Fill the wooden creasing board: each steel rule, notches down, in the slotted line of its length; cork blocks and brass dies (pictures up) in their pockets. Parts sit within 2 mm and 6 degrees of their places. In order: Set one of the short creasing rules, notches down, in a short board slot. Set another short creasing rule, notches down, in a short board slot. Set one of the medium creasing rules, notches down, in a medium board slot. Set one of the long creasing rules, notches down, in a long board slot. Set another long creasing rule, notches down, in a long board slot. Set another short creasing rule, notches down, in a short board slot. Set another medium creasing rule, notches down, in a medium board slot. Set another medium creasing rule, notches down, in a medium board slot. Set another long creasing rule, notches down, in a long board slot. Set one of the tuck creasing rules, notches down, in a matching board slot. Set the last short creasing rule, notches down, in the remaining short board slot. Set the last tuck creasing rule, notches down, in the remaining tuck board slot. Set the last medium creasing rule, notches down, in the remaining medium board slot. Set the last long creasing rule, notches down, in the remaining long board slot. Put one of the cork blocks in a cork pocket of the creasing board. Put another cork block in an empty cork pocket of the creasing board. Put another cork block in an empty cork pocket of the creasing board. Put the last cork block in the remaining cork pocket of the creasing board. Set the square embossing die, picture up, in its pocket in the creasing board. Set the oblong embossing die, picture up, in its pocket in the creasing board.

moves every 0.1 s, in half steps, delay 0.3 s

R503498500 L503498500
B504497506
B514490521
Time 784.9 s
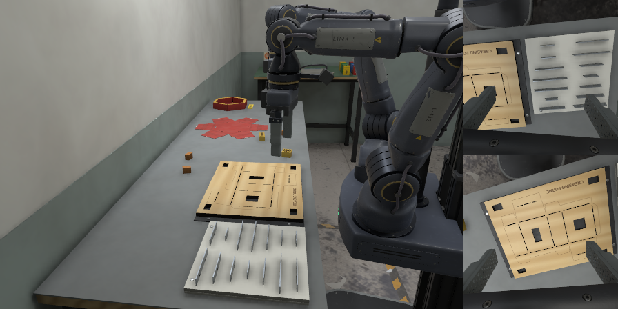C521 R532560508500600500466500406110e599510546 L524567437500600500466500406110e599511415

R501500504 B526481540
B534476552
B535475553
B527481541
B514490521
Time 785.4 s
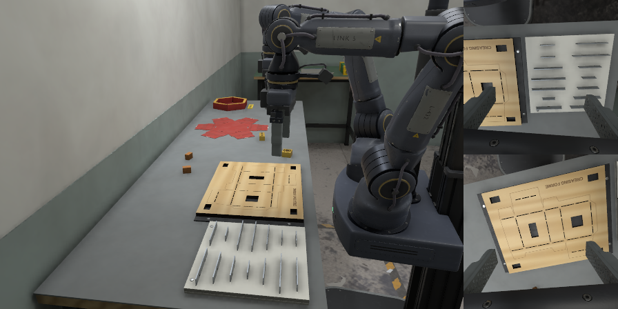C521 R523560509500600500475500403110e588510552 L522567437500600500475500403110e600511422

hold
hold
hold
hold
L499500504
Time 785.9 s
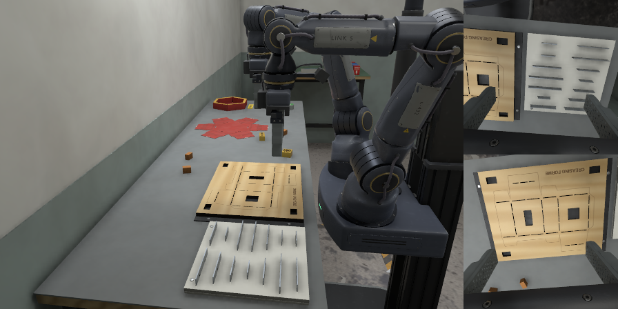C521 R518559507500600500483500401110e578510557 L522567436500600500483500401110e600511428

hold
hold
hold
R506498517 L506512500500512500460
R509498539 L508526497500524500460
R514498572 L513538496500534500460
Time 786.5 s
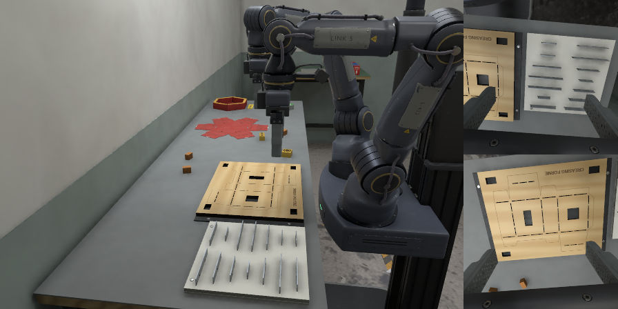C521 R517560508500600500483500401110e578510557 L522567437500600500483500402110e599511427

R520500597 L514544494500540500500
R522498613 L515546496499542501500
R522498616 L513546496499540501460
R523498617 L513544496500540500460
R523500617 L514544494500540500460
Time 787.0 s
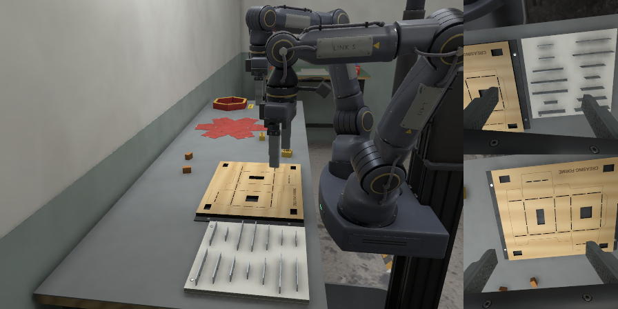C521 R520560523500600500483500401110e587509568 L524576435501600500458501409089e601511427

R522500618 L514546494500542500460
R523498620 L514548494500542500460
R522498618 L513548493500542500472
R522498616 L513546493500540503500
R522500616 L513546493501540501500
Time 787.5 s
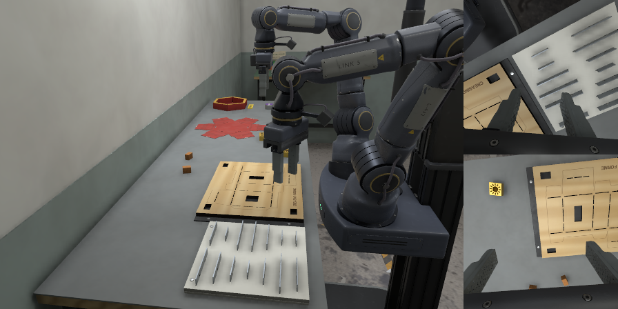C521 R525560554500600500483500401110e601509580 L527588434501600500428500431034e602512427

R522498618 L513546493500542500500
R522498618 L513546493500542500500
R522498616 L513546493499542501500
R520500606 L513548493499542501500
R517500589 L511546494500542500500
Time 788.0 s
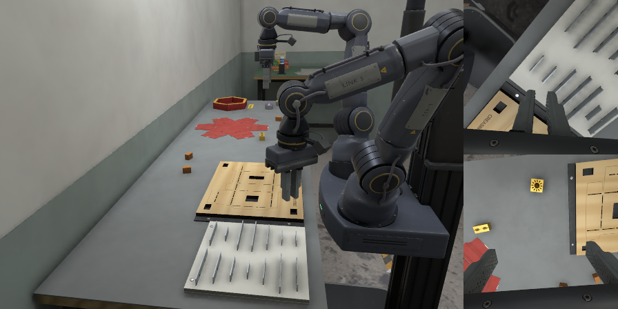C521 R531559587500600500483500401110e609510583 L530601432500600500406500465014e601512427

R511500561 L511546494500540500500
R508498538 L511548494500540500500
R505498518 L510550496500538500500
L507548496500532500500
L504542499500518500500
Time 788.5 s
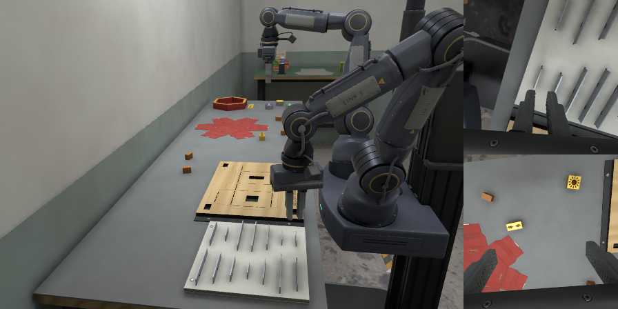C521 R535560606500600500483500401110e609510583 L532613430500600500400500498014e597511427

L501534499
L503518500
L503506500
hold
hold
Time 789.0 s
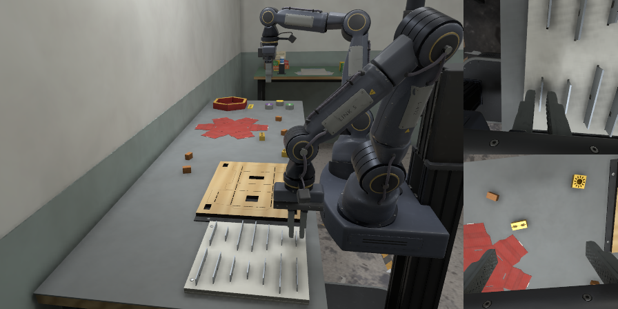C521 R535559608500600500483500401110e609510583 L533624430501600500401501516014e589510427

hold
hold
L501498499
R503498500
hold
hold
hold
L501500499500502500486
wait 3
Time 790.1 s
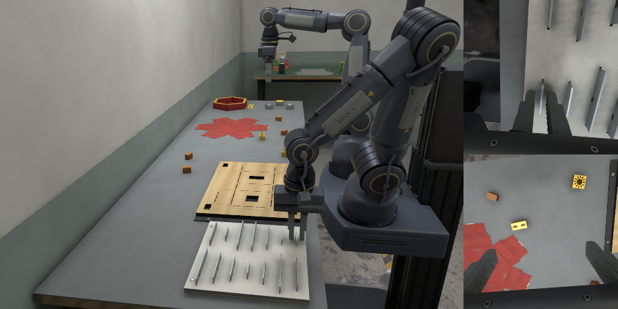C521 R535559608500600500483500401110e609510583 L533624430500600500401500516014e589510427

hold
hold
L503490500
L503474500
L502458513
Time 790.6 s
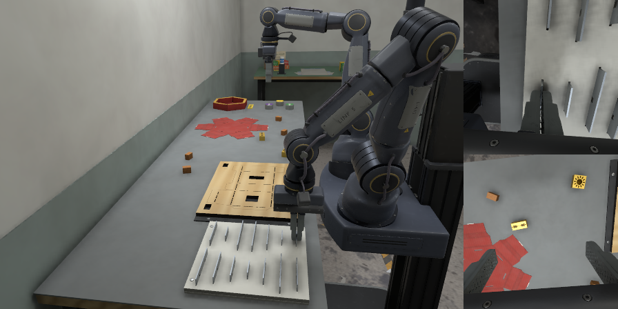C521 R535559608500600500483500401110e609510583 L533624430500600500401500517001e589510427

L499446535
L495450565
L493468588
L492486603
L490496610
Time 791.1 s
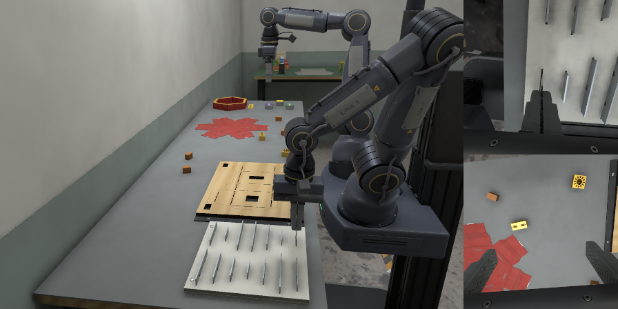C521 R535559608500600500483500401110e609510583 L533614437500600500401500517001e597511426

L490500610
L490500610501500501500
L490500608
L492500609
L490502608
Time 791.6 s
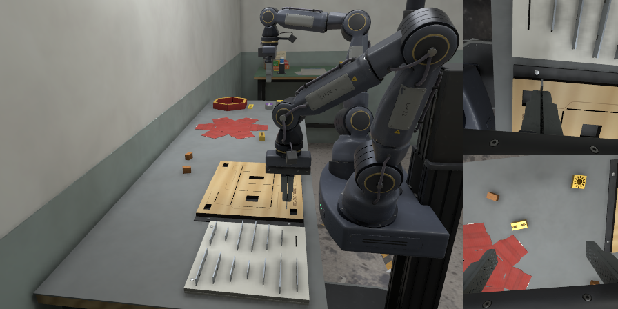C521 R535559608500600500483500401110e609510583 L531612461500600499401500517001e584511427

L490506608
L493514599
L494526578
L498532551
L499530521
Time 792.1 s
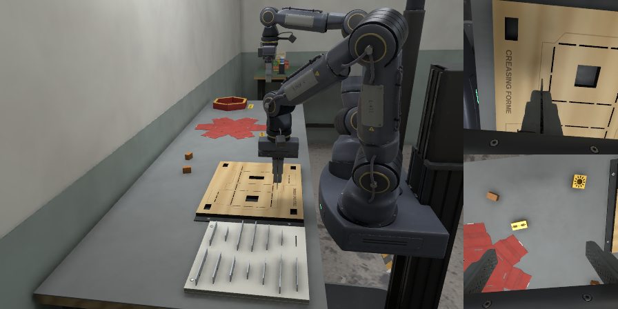C521 R535559608500600500483500401110e609510583 L528613489500600499401500517001e564511438

L501520504
hold
hold
hold
hold
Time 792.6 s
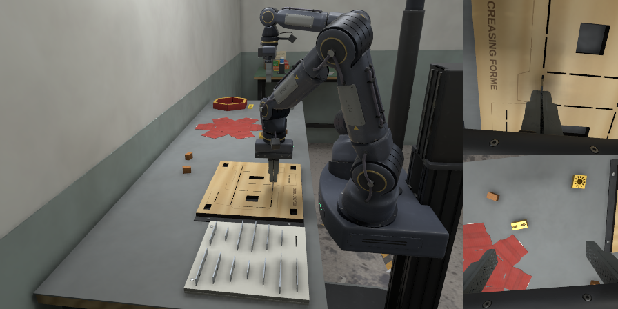C521 R535559608500600500483500401110e609510583 L527620499500600500401500517001e556512445

L501500499
L500502497
L499504496
L499508496
L500510497
L501512499
L503510500
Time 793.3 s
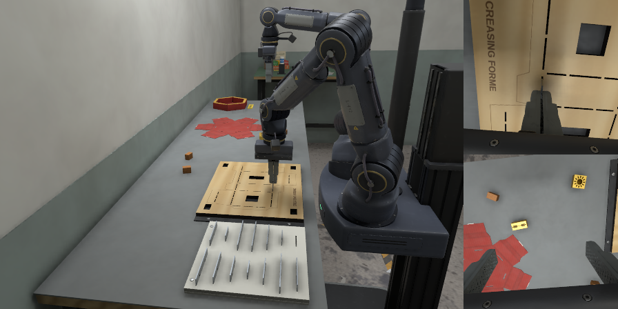C521 R535559608500600500483500401110e609510583 L527620498500600500401500517001e556512445

L501512499
L501512499
L501510499
hold
hold
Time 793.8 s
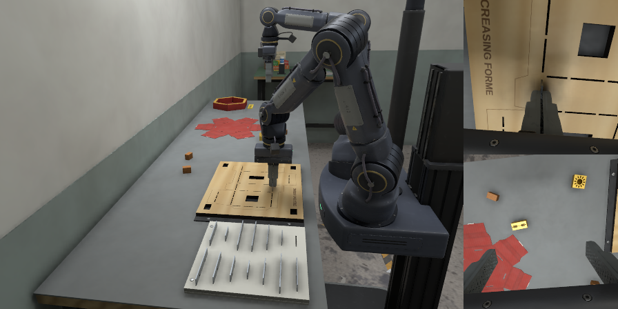C521 R535559608500600500483500401110e609510583 L527624498500600500401500517001e554513446

hold
L501500499501500499513
hold
hold
hold
hold
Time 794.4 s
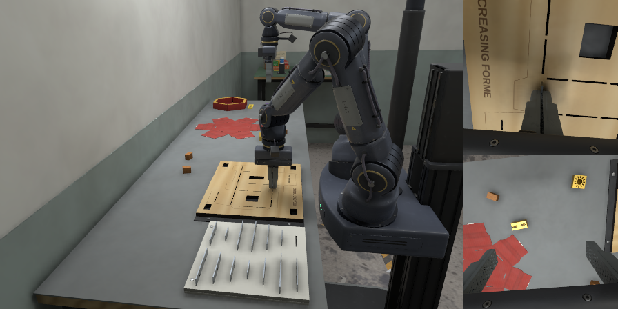C521 R535559608500600500483500401110e609510583 L527624498501600501401500517001e553513446

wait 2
L501488499
L503472497
L501460473
L500458434
L498470401
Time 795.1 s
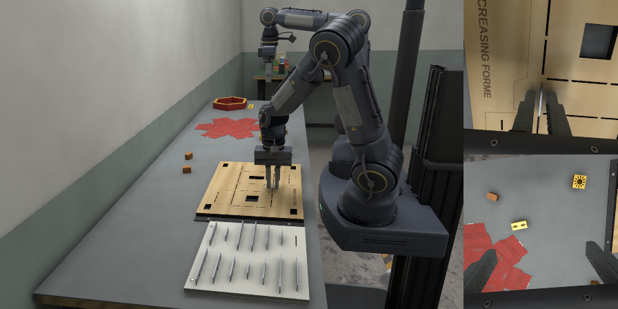C521 R535559608500600500483500401110e609510583 L527622498501600500401500517014e555513445

L500484383
L498494381499500501500
L497498380
L498500378
L498500378
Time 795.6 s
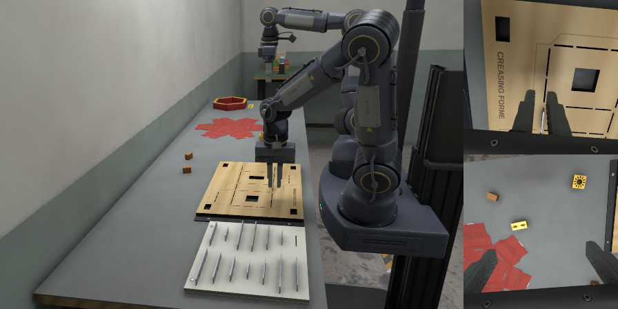C521 R535559608500600500483500401110e609510583 L526616477500600501401500517014e572511431

L498500378
L497502380
L498512393
L499528412
L499536443
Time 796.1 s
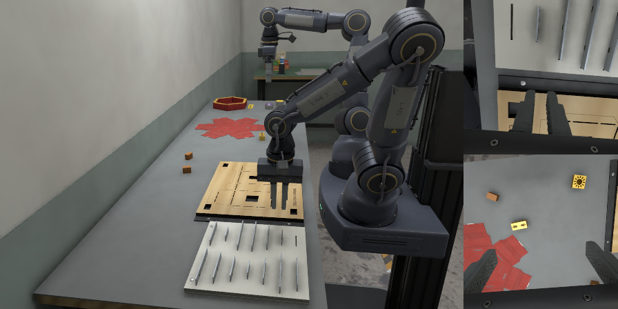C521 R535559608500600500483500401110e609510583 L525616447500600501401500517014e586510427

L500536475
L501524496
L501512501
hold
hold
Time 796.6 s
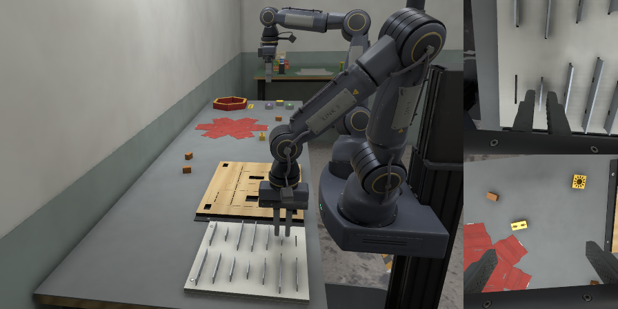C521 R535559608500600500483500401110e609510583 L525623431500600501401500517014e581511427

L501498499500500500486
hold
hold
hold
hold
hold
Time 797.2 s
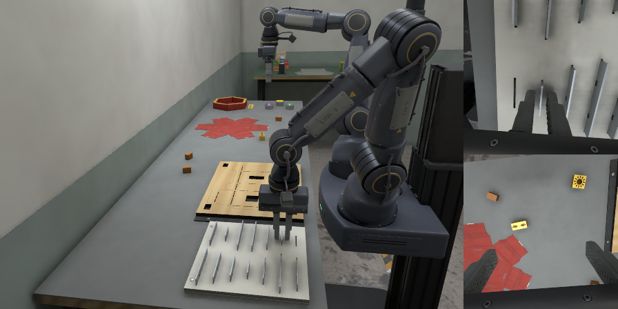C521 R535559608500600500483500401110e609510583 L525624431500600500401500517006e581511427

hold
L503488500
L501470501
L495452517
L485442544
L474452575
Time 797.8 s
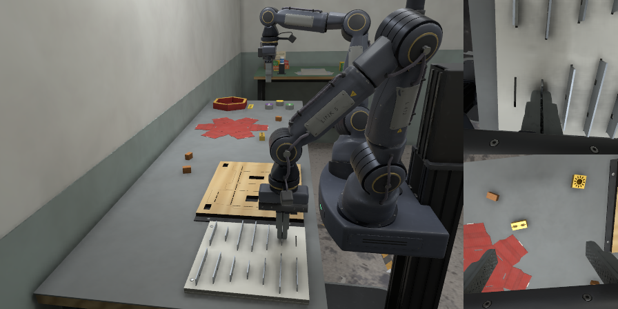C521 R535559608500600500483500401110e609510583 L525622431500600500401500517001e583510427

L465472597
L459490608
L461498610
L462500611
L461500612
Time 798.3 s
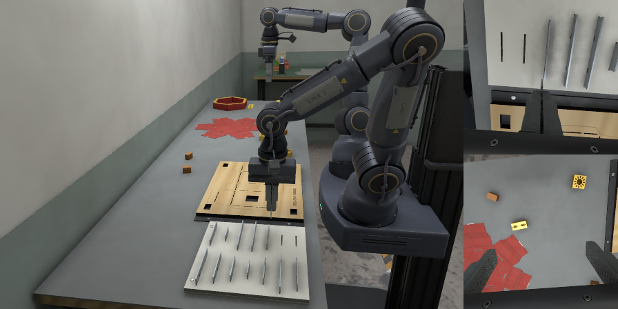C521 R535559608500600500483500401110e609510583 L518612450500600500401500517001e579511428

L459500611
L459500611
L462500611
L462502611
L463512601
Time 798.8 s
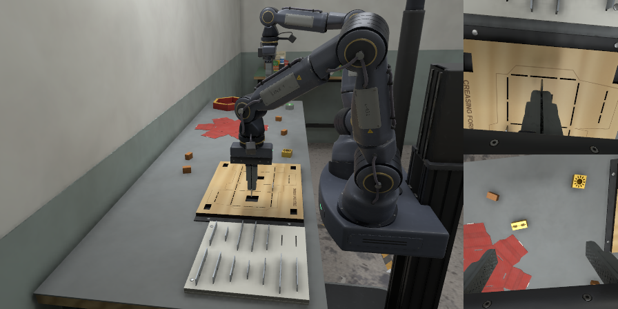C521 R535559608500600500483500401110e609510583 L506612482500600500401500517001e559513437

L469526581
L481534551
L493534524
L500522503501498501500
hold
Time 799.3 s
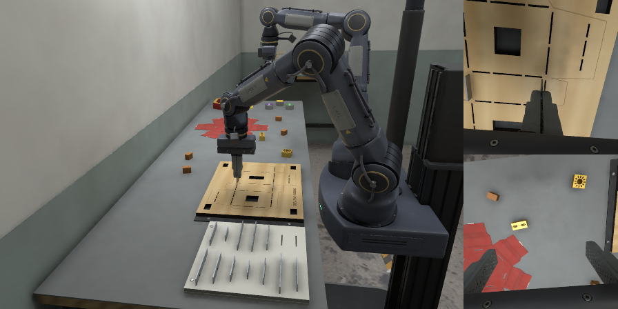C521 R535559608500600500483500401110e609510583 L499617503500600500401500517001e543519451

hold
hold
hold
hold
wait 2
L503500497
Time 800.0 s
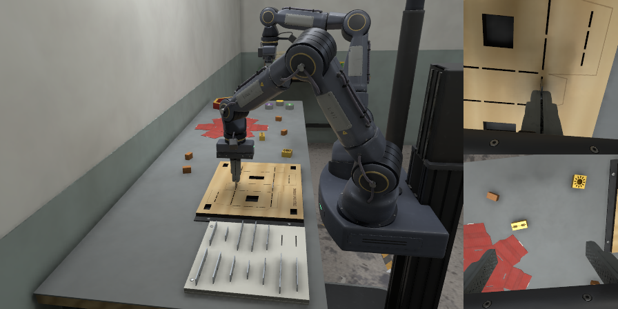C521 R535559608500600500483500401110e609510583 L498620503500600500401500516001e541520452

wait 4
L501500499
L500504500
L501508499
L500510497
L501510499
L501510499
L501512499
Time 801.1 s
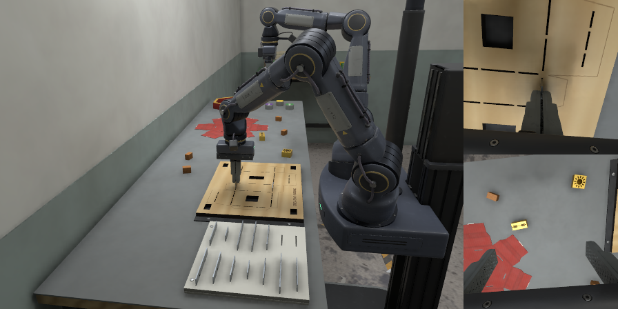C521 R535559608500600500483500401110e609510583 L498622503500600500401500516001e541520453

L501512499
L501508499
hold
L501502499
hold
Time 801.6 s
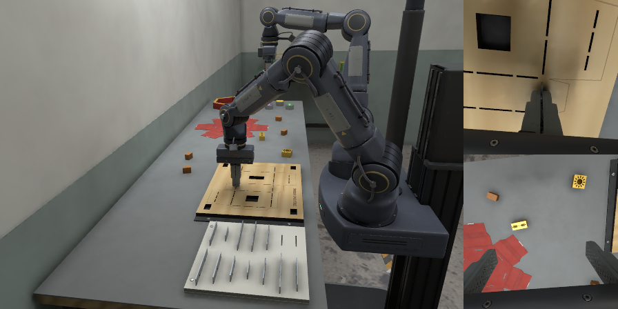C521 R535559608500600500483500401110e609510583 L498625503500600500401500516001e539521453

hold
L501498499
hold
hold
hold
L501498499500500500513
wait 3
L501496499
L501482499
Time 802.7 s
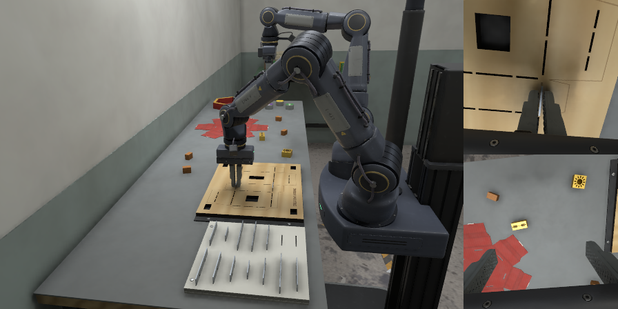C521 R535559608500600500483500401110e609510583 L498625503500600500401500516014e539521453

L504466490
L512456459
L521460426
L528474402
L529490395
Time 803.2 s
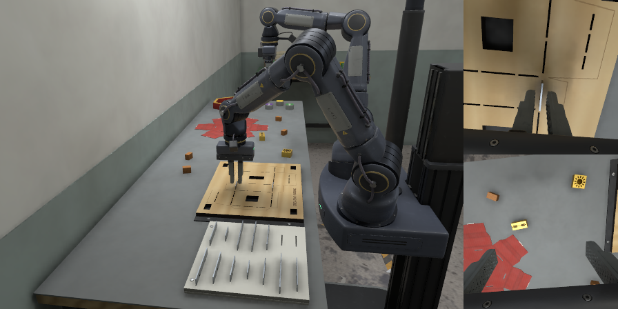C521 R535559608500600500483500401110e609510583 L499619500500600500401500516014e543518450

L531496388
L531498388
L529500392
L529500389
L531498388
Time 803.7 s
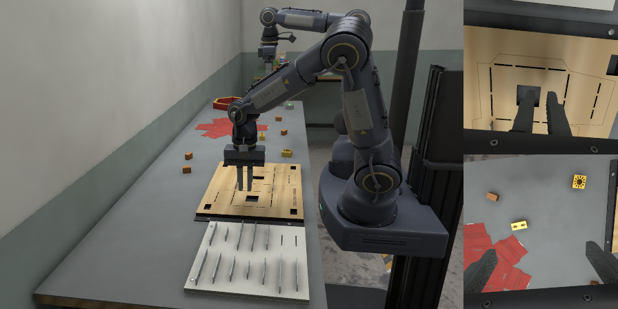C521 R535559608500600500483500401110e609510583 L506616473500600501401500516014e559513435

L529498392
L529502392
L527510398
L523524419
L516534446
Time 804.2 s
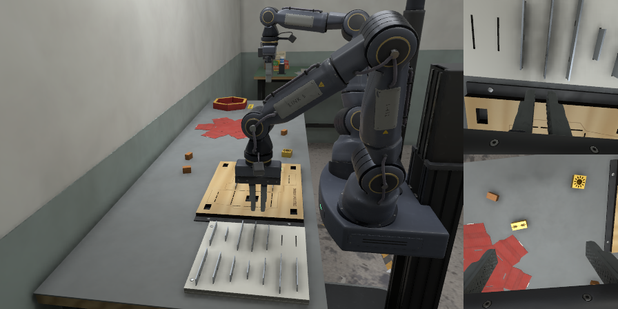C521 R535559608500600500483500401110e609510583 L513616445500600501401500516014e574511428

L509536473
L504528493
L503514500
hold
hold
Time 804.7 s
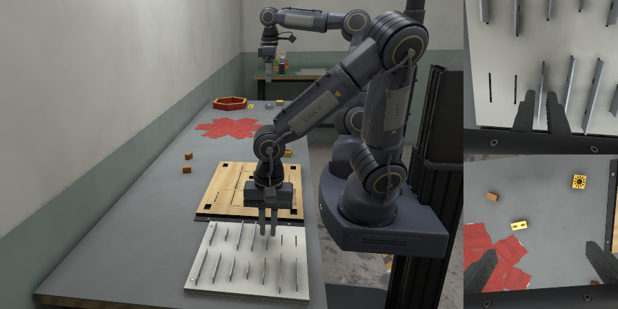C521 R535559608500600500483500401110e609510583 L516623432500600501401500516014e574512427

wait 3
L500500503
hold
hold
L501498499
L501498499500502500486
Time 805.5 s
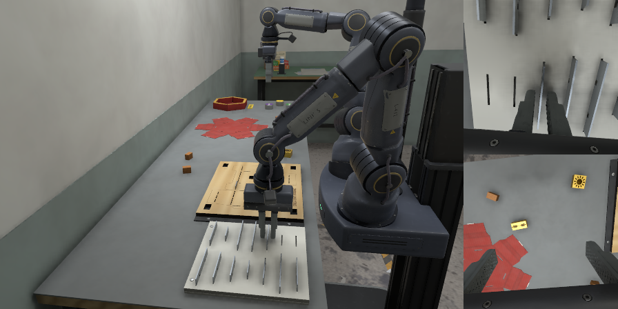C521 R535559608500600500483500401110e609510583 L516624433500600500401500516014e573512427

hold
hold
hold
hold
hold
hold
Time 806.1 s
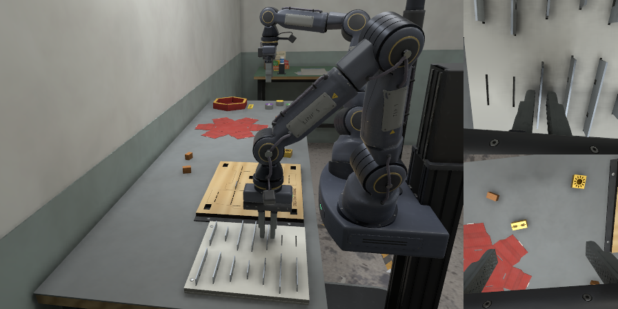C521 R535559608500600500483500401110e609510583 L516624433500600500401500517002e573512427

L503486500
L501470501
L505452518
L509444542
L514452572
L517472597
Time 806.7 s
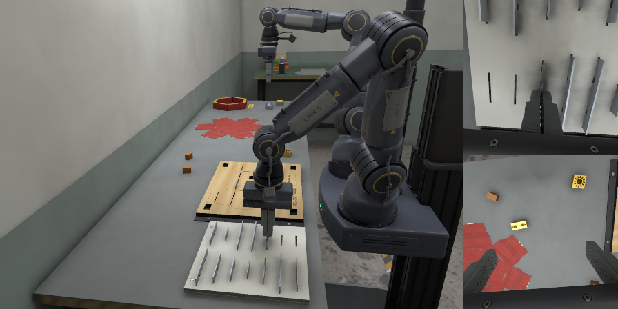C521 R535559608500600500483500401110e609510583 L516619434500600500401500517001e577511427

L519490607
L519498610
L520502611
L519506613
L517516600
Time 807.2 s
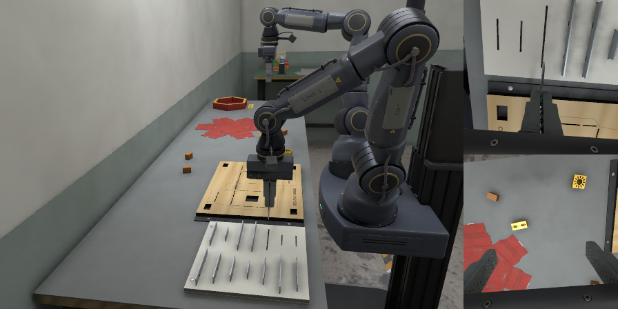C521 R535559608500600500483500401110e609510583 L520612455500600500401500517001e579511428

L515528582
L509532548
L505530521
L503520503
hold
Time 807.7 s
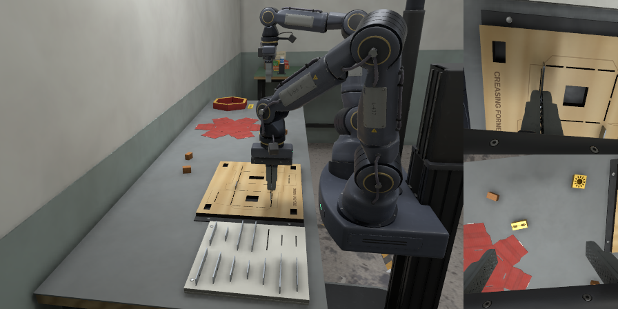C521 R535559608500600500483500401110e609510583 L524616480500600500401500517001e565512434

hold
hold
L501500499
L500502497
L500506497
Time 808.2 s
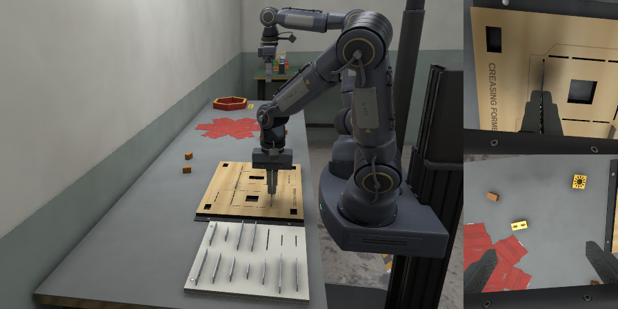C521 R535559608500600500483500401110e609510583 L524620481500600500401500517001e563512434

L501508499
L503510500
L503510500
L501510499
L501512499
L501512499
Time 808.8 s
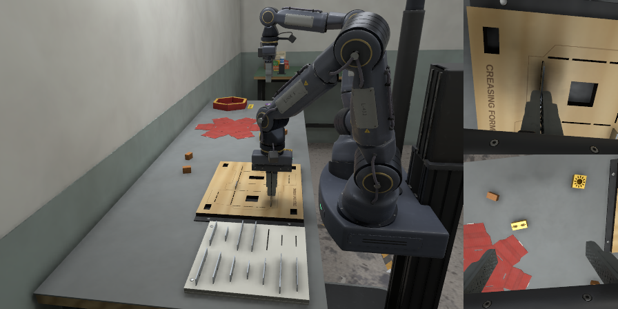C521 R535559608500600500483500401110e609510583 L524622481500600500401500517001e562512435

L501510499
hold
hold
L501498499
hold
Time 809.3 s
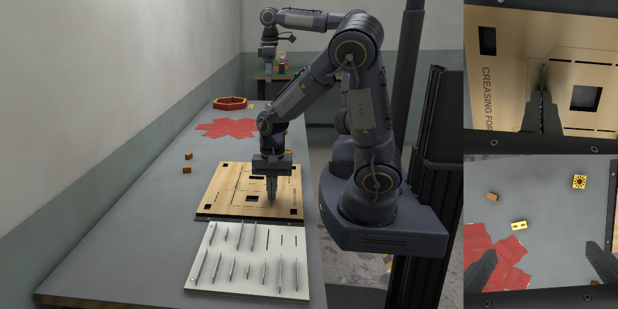C521 R535559608500600500483500401110e609510583 L524625481500600500401500517001e560513436

hold
hold
L501500499500500500513
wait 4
L503498500
L503494500
L503482500501500501500
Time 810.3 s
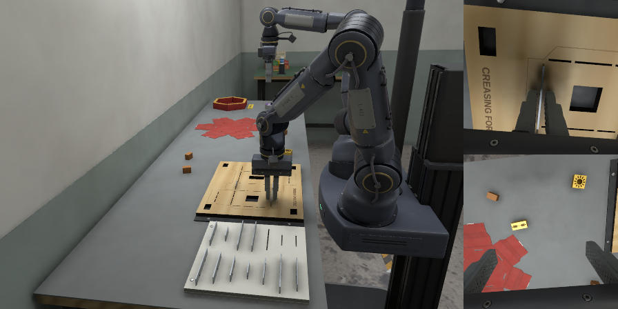C521 R535559608500600500483500401110e609510583 L524625481500600500401500517014e560513436

L498470490
L490460462
L478462431
L470474407
L467488396
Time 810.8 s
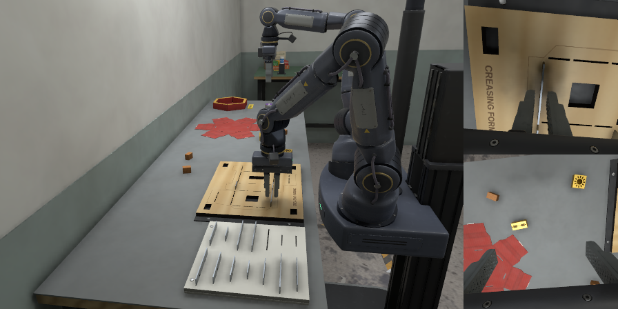C521 R535559608500600500483500401110e609510583 L524620479500600501401500517014e565512433

L466496392
L466498392
L464502393
L469508400
L475522420497500500500
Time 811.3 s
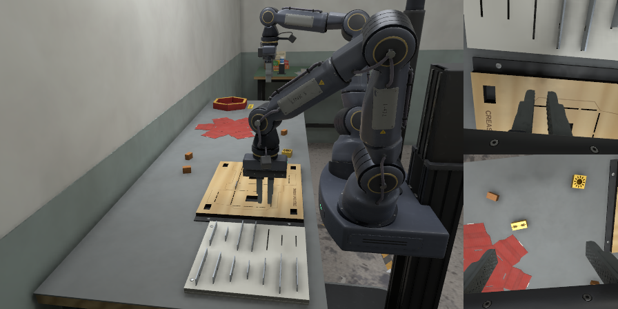C521 R535559608500600500483500401110e609510583 L515616455500600501401500517014e573511428

L484534442
L492538470
L498528490
L501514499
L501504501
